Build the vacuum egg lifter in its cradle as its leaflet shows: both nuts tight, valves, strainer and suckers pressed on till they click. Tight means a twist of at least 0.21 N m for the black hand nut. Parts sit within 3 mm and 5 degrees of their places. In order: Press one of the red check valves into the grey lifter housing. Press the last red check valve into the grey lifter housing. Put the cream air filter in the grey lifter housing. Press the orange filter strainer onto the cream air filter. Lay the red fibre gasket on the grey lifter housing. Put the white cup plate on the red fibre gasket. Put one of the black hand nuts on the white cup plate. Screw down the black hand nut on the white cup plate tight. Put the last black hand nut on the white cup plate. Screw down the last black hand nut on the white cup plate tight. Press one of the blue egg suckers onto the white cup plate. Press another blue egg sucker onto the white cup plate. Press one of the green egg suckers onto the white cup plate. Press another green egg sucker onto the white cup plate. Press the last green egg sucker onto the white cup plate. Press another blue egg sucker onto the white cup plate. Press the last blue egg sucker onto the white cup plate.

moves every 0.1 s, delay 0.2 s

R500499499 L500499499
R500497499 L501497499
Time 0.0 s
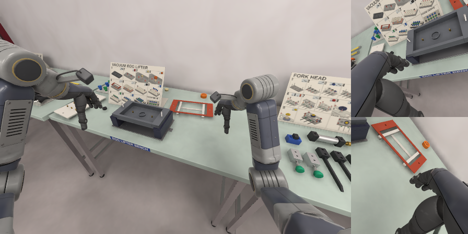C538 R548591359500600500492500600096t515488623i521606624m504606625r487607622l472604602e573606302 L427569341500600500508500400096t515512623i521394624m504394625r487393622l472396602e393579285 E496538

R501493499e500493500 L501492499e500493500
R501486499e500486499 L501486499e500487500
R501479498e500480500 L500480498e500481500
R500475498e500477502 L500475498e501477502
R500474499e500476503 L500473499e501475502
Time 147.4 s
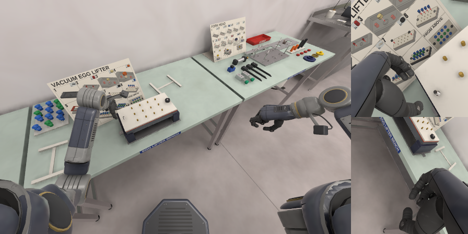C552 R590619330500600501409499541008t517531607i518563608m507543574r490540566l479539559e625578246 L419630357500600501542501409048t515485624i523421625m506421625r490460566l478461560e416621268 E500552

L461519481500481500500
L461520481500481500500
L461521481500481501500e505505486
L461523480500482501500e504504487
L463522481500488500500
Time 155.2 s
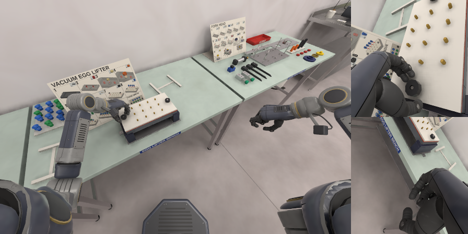C552 R590619330500600501409500541008t517530607i518563608m507543574r490540566l479539559e625578246 L430636357500600500462500408045t516483624i524423625m506424625r490459560l478460554e411619265 E500552

Lm500499500
Lr500500502l501500502
L499498499r500500502
L500498499500498500500r500500502l501500502
L500498499500485500500r500500502l500500502
L500499498500471500500
L500500498500464500500r500501501
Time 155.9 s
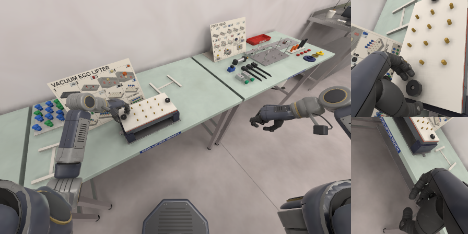C552 R590619330500600501409500541008t517530607i518563608m507543574r490540566l479539559e625578246 L430636357500600500465500406048t515485624i524422625m506422625r490459564l479460558e411619265 E500552

L500500499500463500500r500501501l501501501
L499499499500463501500e510502508
L499499501500465501500
L496499507501478500500
L493500511
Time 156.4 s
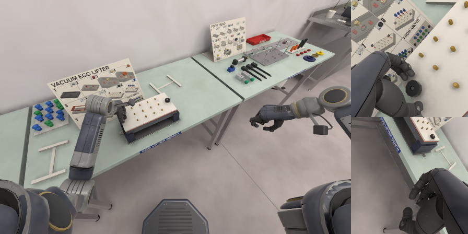C552 R590619330500600501409499541008t517530607i518563608m507543574r490540566l479539559e625578246 L430636357500600500531500405048t515485624i524422625m506422625r490460566l479461560e418623266 E500552

L489500507500499500500
L487500503t500498500
L486500504t499495500
L487500507t498493500
L491500511t499490500
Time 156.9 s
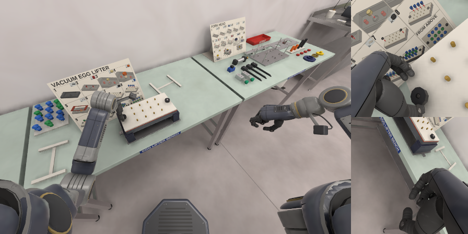C552 R589619330500600501409499541008t517530607i518563608m507543574r490540566l479539559e624578246 L426636361500600500543500410054t516491624i524422625m506422625r490460566l479461560e418622270 E500552

L497500513t501489500
L503499512t504489500
L509499510t506491500
L513500506t507495500
L515501500t507500500
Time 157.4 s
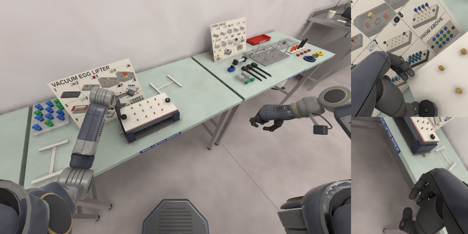C552 R590619330500600501409500541008t517530607i518563608m507543574r490540566l479539559e625578246 L424636367500600500543500410044t510481624i524422625m506422625r490460566l479461560e417619273 E500552

L515501494t506504500
L511501490t503507501
L507501486t501511501e500503494
L502501485t499513501
L496501485t495514501
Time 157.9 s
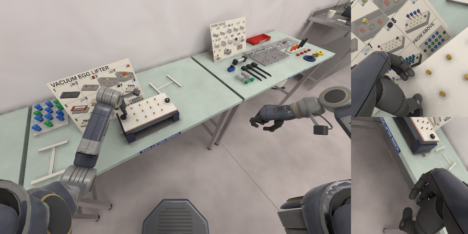C552 R590619329500600501409499541008t517530607i518563608m507543574r490540566l479539559e625578246 L430636366500600501543501410037t520474623i524422625m506422625r490460566l479461560e419619274 E500552

L491501487t493511501
L487501491t492508500
L484501496t492503500
L485501502t493498500
L488500507t496495500
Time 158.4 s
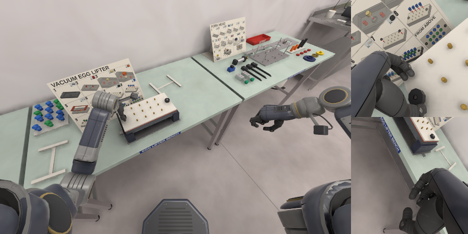C552 R589619330500600501409499541008t517530607i518563608m507543574r490540566l479539559e624578246 L427636361500600501543501410055t518492624i524422625m506422625r490460566l479461560e418621270 E500552

L494499510t498494500
L499499512t500493500
L504500511t503494500
L508499509t506493500
L512500506t508494500
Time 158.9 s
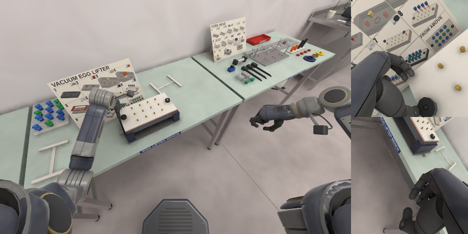C552 R590619330500600501409500541008t517530607i518563608m507543574r490540566l479539559e625578246 L423636366500600500543500410052t508489624i524422625m506422625r490460566l479461560e417620272 E500552

L515501501t510497501
L515501495t510501501
L514501490t510506501
L509501486t506510501
L503502484t502513501
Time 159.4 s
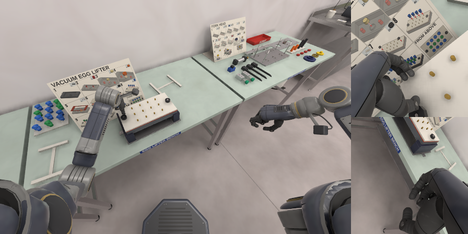C552 R590619329500600501409500541008t517531607i518563608m507543574r490540566l479539559e625578246 L429636367500600501543501410037t516474623i524422625m506422625r490460566l479461560e418619275 E500552

L496501484t497513501
L490501486t495511501
L486501491t494508501
L484501496t492503500e494499496
L485501502t492498500
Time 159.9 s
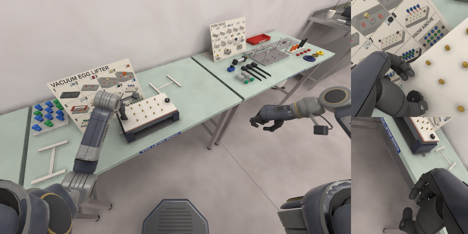C552 R589619329500600501409499541008t517530607i518563608m507543574r490540566l479539559e624578246 L428636361500600501543501410053t523490625i524422625m506422625r490460566l479461560e419622271 E500552

L487500507t491494500
L492500510t493491500
L497499512t497489500
L503499512t501489499
L508500510t504490499
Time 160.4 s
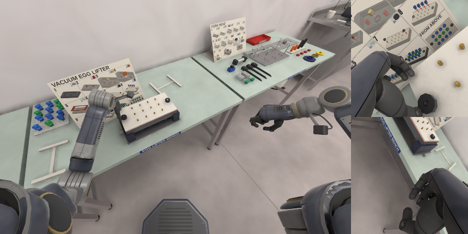C552 R590619330500600501409500541008t517530607i518563608m507543574r490540566l479539559e625578246 L423636364500600500543500410055t510492624i524422625m506422625r490460566l479461560e417620271 E500552

L512500505t506493500
L514500500t508497501
L514500495t508502501
L512501490t508506501
L508502486t506510501
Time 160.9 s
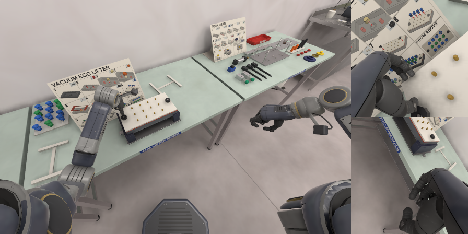C552 R590619330500600501409500541008t517530607i518563608m507543574r490540566l479539559e625578246 L428636368500600501543501410038t512475623i524422625m506422625r490460566l479461560e418618275 E500552

L503502483t502513502
L496502484t498514502
L490502486t494513501
L486501491t493509500
L483501496t491504500
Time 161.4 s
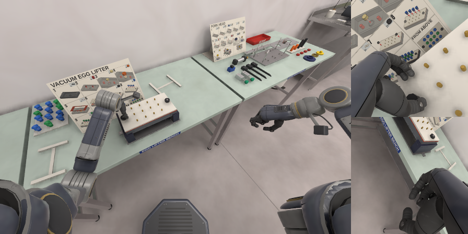C552 R589619329500600501409499541008t517530607i518563608m507543574r490540566l479539559e624578246 L430636362500600501543501410048t524485625i524422625m506422625r490460566l479461560e419621271 E500552

L485500502t491499499
L487500506t492495499
L492500510t494491499
L497499512t498490500e494492510
L503499511t501491500
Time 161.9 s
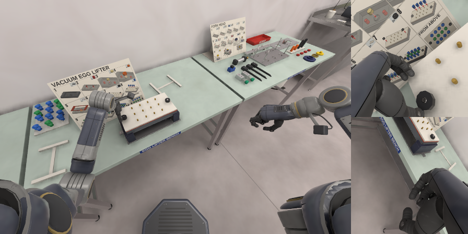C552 R590619330500600501409500541008t517530607i518563608m507543574r490540566l479539559e625578246 L423637364500600500543500410055t510492624i524422625m506422625r490460566l479461560e418621271 E500552

L507500509t504492501
L512500505t506493501
L514500500t508496501
L514501495t509501501
L513501490t509505501
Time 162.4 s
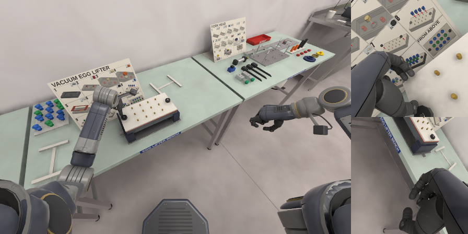C552 R590619330500600501409500541008t517530607i518563608m507543574r490540566l479539559e625578246 L426636368500600500543501410041t509478624i524422625m506422625r490460566l479461560e417618275 E500552

L508502486t507509501
L503502483t503512501
L496502484t498514501
L490502486t494514501
L486501491t493510500
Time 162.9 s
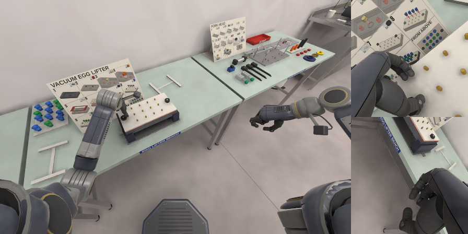C552 R589620329500600501409499541008t517530607i518563608m507543574r490540566l479539559e624578246 L430636363500600501543501410042t523479624i524422625m506422625r490460566l479461560e419620272 E500552

L484501496t492505500
L485500501t491499499
L486500505t491495499
L491500505t493491500
Lt497489500
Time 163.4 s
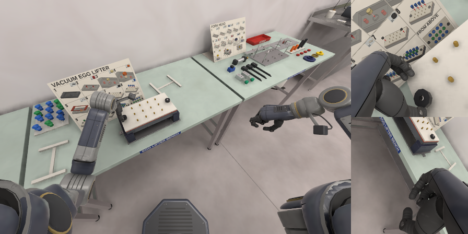C552 R590619330500600501409499541008t517530607i518563608m507543574r490540566l479539559e625578246 L425637362500600500543500410059t516496624i524422625m506422625r490460566l479461560e418622270 E500552

Lt500491500
L500499498t502494500
Lt503496500
Lt504498500
L499500502
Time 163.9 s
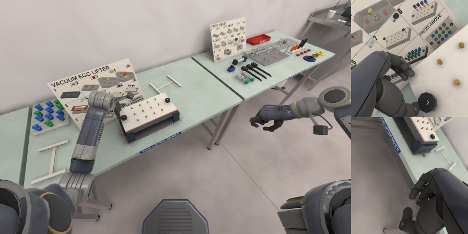C552 R590619330500600501409500541008t517530607i518563608m507543574r490540566l479539559e625578246 L423637363500600500543500410046t511483624i524422625m506422625r490460566l479461560e418621270 E500552

L499500508t504499500
L502499511t505498500
L506499511t505498501
L511500508t506498501
L514500503t507501501e500497507
